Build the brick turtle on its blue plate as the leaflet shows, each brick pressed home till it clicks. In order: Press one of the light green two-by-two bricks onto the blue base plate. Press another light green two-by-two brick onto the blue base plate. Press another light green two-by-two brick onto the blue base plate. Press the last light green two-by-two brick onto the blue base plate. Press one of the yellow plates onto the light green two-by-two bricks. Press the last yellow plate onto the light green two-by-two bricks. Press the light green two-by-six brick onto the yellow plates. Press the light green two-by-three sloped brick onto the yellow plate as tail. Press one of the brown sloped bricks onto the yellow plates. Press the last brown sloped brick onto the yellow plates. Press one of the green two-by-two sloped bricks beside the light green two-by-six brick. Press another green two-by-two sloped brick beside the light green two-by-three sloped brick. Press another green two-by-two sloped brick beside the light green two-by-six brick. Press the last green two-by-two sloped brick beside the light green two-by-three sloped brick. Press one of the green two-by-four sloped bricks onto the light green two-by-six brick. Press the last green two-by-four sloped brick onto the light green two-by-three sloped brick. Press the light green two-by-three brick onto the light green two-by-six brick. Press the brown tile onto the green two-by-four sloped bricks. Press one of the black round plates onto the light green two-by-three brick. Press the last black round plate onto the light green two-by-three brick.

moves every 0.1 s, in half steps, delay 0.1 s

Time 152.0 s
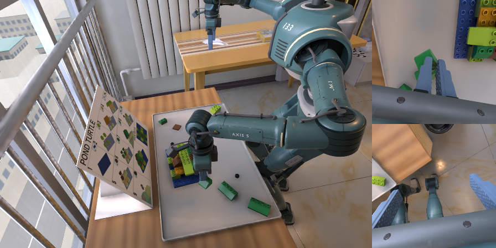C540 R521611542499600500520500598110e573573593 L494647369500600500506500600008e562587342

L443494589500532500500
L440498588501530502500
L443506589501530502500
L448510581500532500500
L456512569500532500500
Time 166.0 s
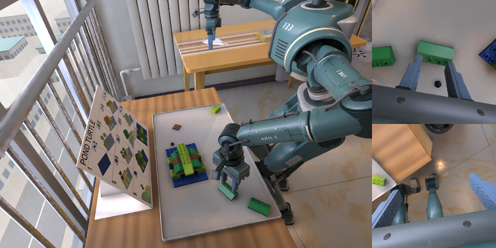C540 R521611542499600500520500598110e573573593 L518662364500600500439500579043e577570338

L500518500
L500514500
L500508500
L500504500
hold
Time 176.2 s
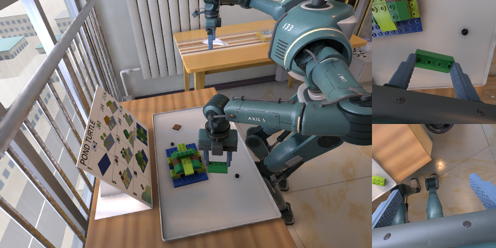C540 R521611542499600500520500598110e573573593 L504642375500600500600500491056e570579339

L412502563500472500500e403596541
L419508562498472501500
L431512552498472501500
L449516540501476502500
L466518524501482502500
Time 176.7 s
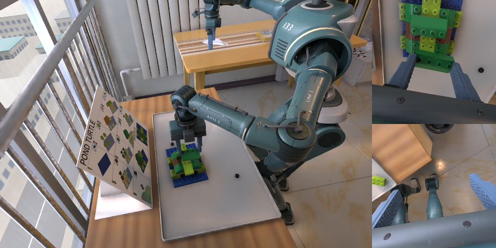C540 R521611542500600500520500598110e573573593 L485644389500600500599500517056e549598350

L483516514500488500500
hold
L498502501
hold
hold
L502510499501500502500
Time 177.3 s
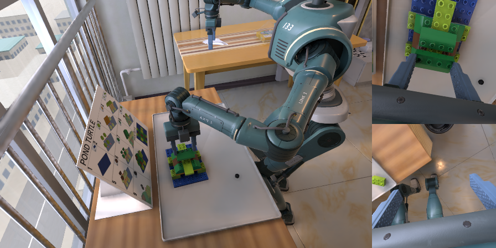C540 R521611542500600500520500598110e573573593 L482646391500600500598500522056e547600352

L503522501
L501528502
L499526503
L499520503
L498516501
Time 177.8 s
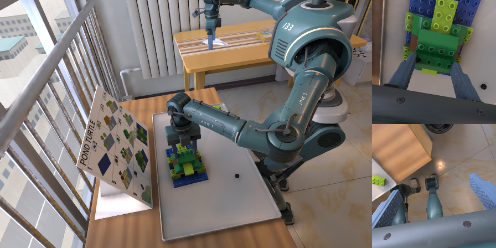C540 R521611542500600500520500598110e573573593 L483652391499600501598500522056e548602352

L500524500502498499500
L500536500
L500536500
L500528500
L500516500
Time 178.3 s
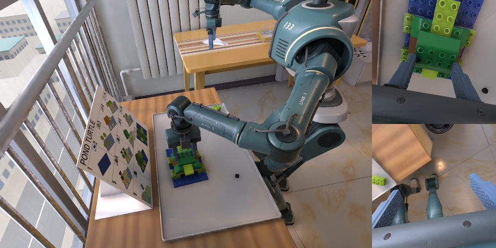C540 R521611543499600500520501598110e573573593 L482653391499600502597500523056e548603353

L502504499
L502500499
hold
L500500500
hold
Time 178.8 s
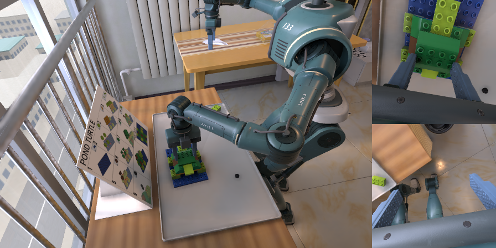C540 R521611542500600500520500598110e573573593 L482653391499600501597500523056e548602352

L500500500500500500510
L500500500500500500507
hold
L500500500
L501498502500502500500
L504484509500506500500
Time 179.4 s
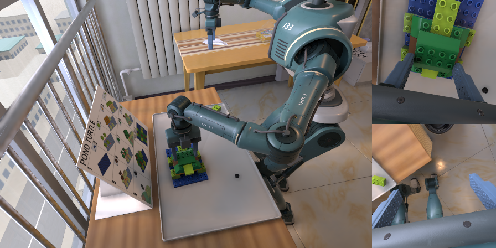C540 R521611542500600500520500598110e573573593 L483653391499600501597500523063e548602352

L510472522500510500500
L521472551500518500500
L531480578500524500500
L539488594500528500500
L542492602500528500500
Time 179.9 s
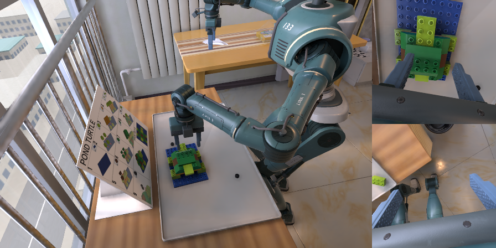C540 R521611542500600500520500598110e573573593 L489647407499600501600501505063e544604356

L544496605499528498500
L544498605499528498500
L543502603500528500500e456510550
L544504605500528500500e454502554
L543506603500528500500e452496559
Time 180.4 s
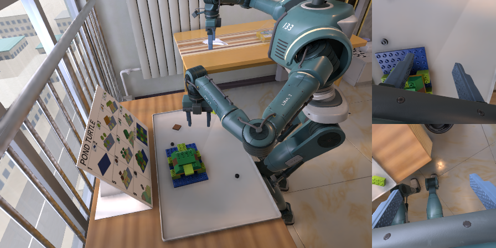C540 R521611542500600500520500598110e573573593 L499647432499600500598501481063e533608369

L544510605502528499500e455500567
L543514603502526499500e460510575
L541518604500528500500e460506583
L540524603500528500500e464500585
L538528597500528500500e473506584
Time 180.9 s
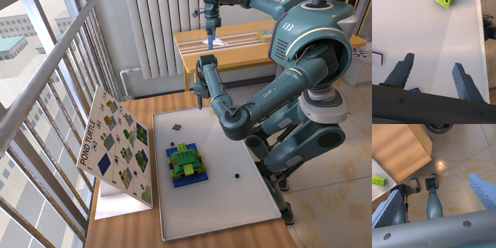C540 R521611542500600500520500598110e573573593 L510650461499600500590501456063e521609390

L534536583500528500500
L528540565500526500500
L517538541502522499500
L509532521502516499500
L504520507
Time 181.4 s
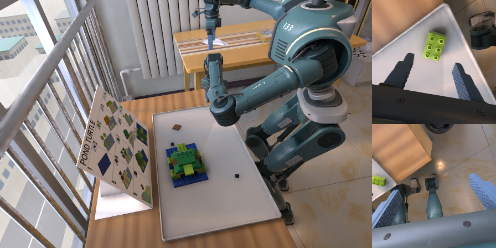C540 R521611542500600500520500598110e573573593 L517661478500600500577500436063e520613403

hold
hold
hold
hold
L498506501500502500480
L497514502
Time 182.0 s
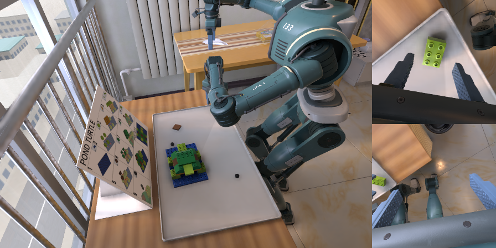C540 R521611542500600500520500598110e573573593 L517663479500600500576500435056e520614404

L498524501
L500530500
L501526502
L500518500
L500508500
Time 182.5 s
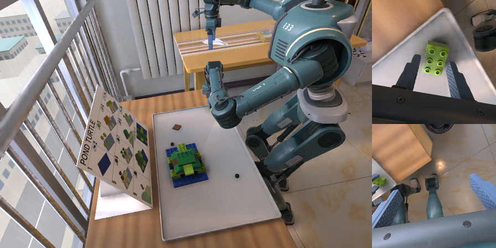C540 R521611542500600500520500598110e573573593 L517669479500600500576500435043e521616404

hold
hold
L500500500500500500460
L500500500500500500460
L500500500500500500460
hold
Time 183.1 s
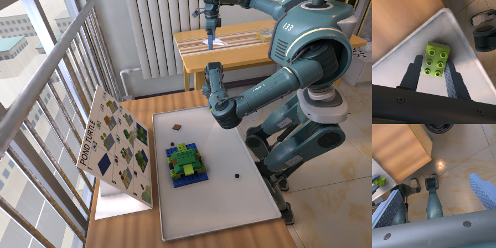C540 R521611542500600500520500598110e573573593 L517669479500600500576500435031e521616404

hold
hold
L499490498500496500500
L498472497500490500500
L490456485500482500500
L482446469500476500500
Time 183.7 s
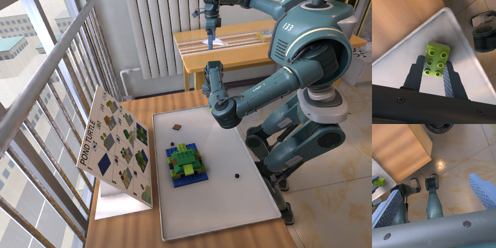C540 R521611542500600500520500598110e573573593 L517665478500600500579500439030e521615403

L472446449500474500500
L461450432500474500500
L454458420500472500500
L450466415498472501500
L452474414498474501500
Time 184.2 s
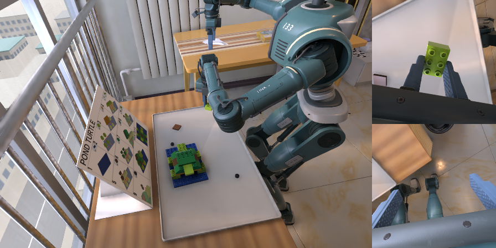C540 R521611542500600500520500598110e573573593 L506651459499600500593501463030e522608386

L451480413499474498500
L448486412499472498500
L448492412500472500500
L450494411498472501500
L450496411498474501500
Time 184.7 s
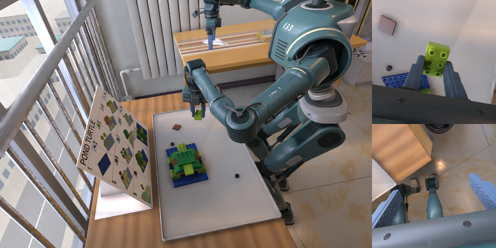C540 R521611542500600500520500598110e573573593 L493647436500600500599500487030e529603370

L448502412500474500500
L449506414500472500500e524482463
L454510420498472501500
L461512432498472501500
L473518451500476500500
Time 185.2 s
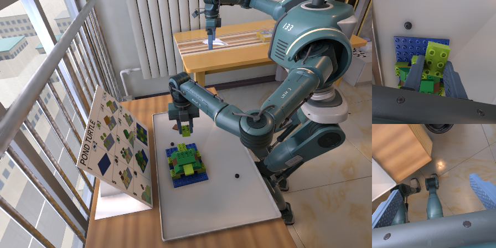C540 R521611542500600500520500598110e573573593 L481649415500600500599500510030e535600362

L484522472500482500500
L492518488500488500500
L498508497
hold
hold
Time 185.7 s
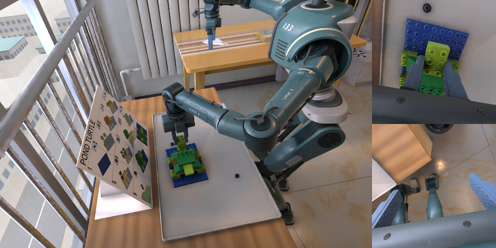C540 R521611542499600500520500598110e573573593 L478652410500600500598500522030e536600361

L500504500
L499508498
L500510500
L499512503
L499516503
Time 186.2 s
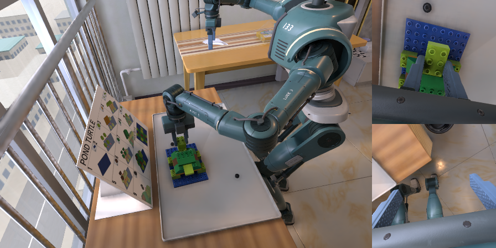C540 R521611542499600500520500598110e573573593 L478654410500600500598500522030e536601361

L500520500
L502522499500500500500
hold
L502516499
L500508500
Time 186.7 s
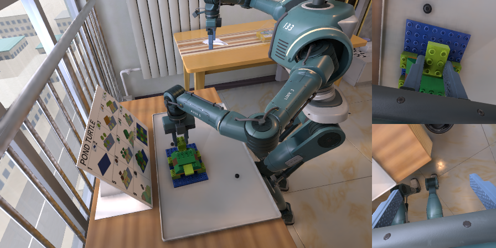C540 R521611542499600500520500598110e573573593 L478654410499600500598501522030e536601361

hold
hold
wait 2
L500518500
L500528500
L500530500
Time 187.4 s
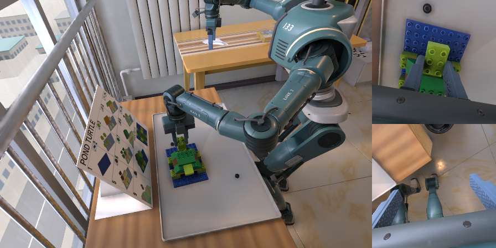C540 R521610543499600500520501598110e573573593 L478654410499600500597501522030e536601361

hold
L500520500
L500512500
L500510500
hold
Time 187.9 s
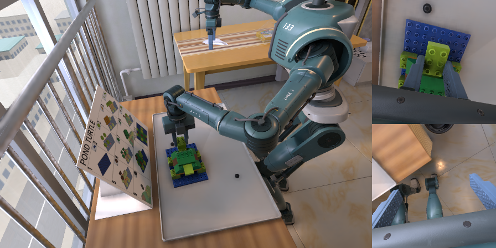C540 R521611542499600500520500598110e573573593 L478654410500600500598500522030e536601361

hold
hold
L501504502
L499502503
hold
hold
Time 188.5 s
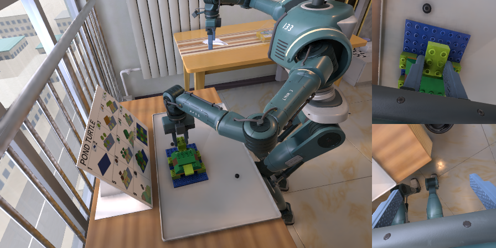C540 R521611542500600500520500598110e573573593 L478655410500600500597500522030e536602362

L499502503
L499506503
L499518503
L500528500
L500528500
L500524500
L500516500
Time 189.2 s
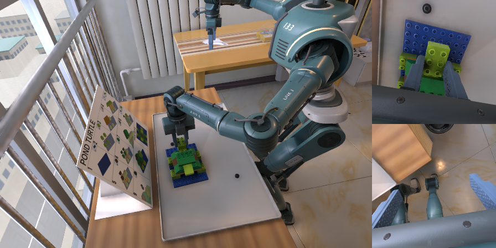C540 R521610543499600500520500598110e573573593 L478655410500600500597500522030e536602362

L500506500
hold
L500504500
hold
hold
L500504500500500500513
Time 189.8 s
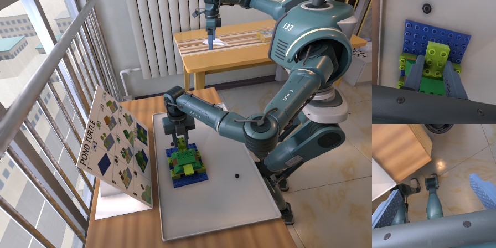C540 R521611542499600500520500598110e573573593 L478655410500600500597500522030e536602361

hold
hold
hold
L500492500
L500478500
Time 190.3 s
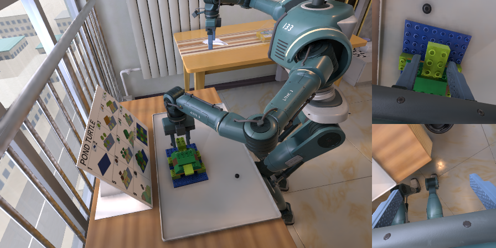C540 R521611542500600500520500598110e573573593 L478655410500600500597500522043e536602361

L498466511500492500500
L495464529498480501500
L491472553498472501500
L489484571500466500500
L488494584500462500500e459506558
